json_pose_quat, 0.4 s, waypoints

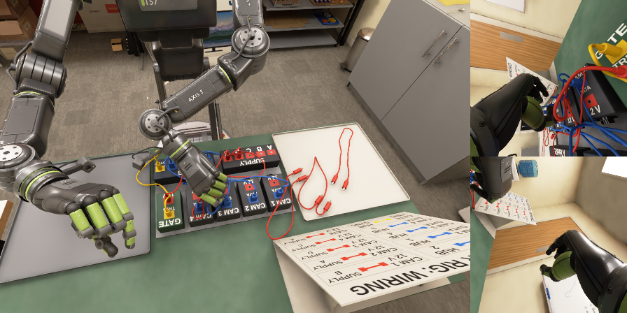R 733 -123 246, 81 34 -48, -1 82 57, 13, tips 15 27 124, 15 67 125, 6 43 74, -10 41 66, -22 39 59. L 601 62 106, 3 62 -79, -98 -15 -16, 12, tips 17 -28 106, 18 -66 108, 6 -44 75, -10 -40 66, -21 -39 60. Base. Camera 848 23 625, -54 16 -82, 21 98 5
{"right": {"position": [0.733, -0.123, 0.246], "rotation": [0.436, 0.130, 0.849, 0.268], "gripper": 0.013, "thumb": [0.015, 0.027, 0.124], "index": [0.015, 0.067, 0.125], "middle": [0.006, 0.043, 0.074], "ring": [-0.010, 0.041, 0.066], "little": [-0.022, 0.039, 0.059]}, "left": {"position": [0.601, 0.062, 0.106], "rotation": [0.264, -0.735, 0.595, 0.191], "gripper": 0.012, "thumb": [0.017, -0.028, 0.106], "index": [0.018, -0.066, 0.108], "middle": [0.006, -0.044, 0.075], "ring": [-0.010, -0.040, 0.066], "little": [-0.021, -0.039, 0.060]}, "base": [0.000, 0.000, 0.000]}

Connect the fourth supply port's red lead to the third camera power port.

{"right": {"middle": [0.006, 0.043, 0.075], "little": [-0.021, 0.039, 0.059]}, "left": {"position": [0.600, 0.064, 0.081], "rotation": [0.265, -0.735, 0.595, 0.190], "thumb": [0.017, -0.027, 0.106], "middle": [0.006, -0.044, 0.074], "ring": [-0.010, -0.041, 0.066]}}
